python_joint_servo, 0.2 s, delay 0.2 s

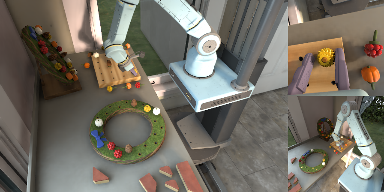R joints 13 40 1 120 -24 57 -19, 390 -87 46, -50 0 -87, 0 100 0, 39. Torso joints 509. Base. Camera 644 758 724, -25 -68 -69, -94 34 0
arm.servo_j([0.221, 0.705, 0.026, 2.100, -0.423, 1.001, -0.331])
arm.gripper.move(0.039)
torso.move(0.509)
base.move(0.000, 0.000, 0.000)

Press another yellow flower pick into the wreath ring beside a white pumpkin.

arm.gripper.move(0.000)
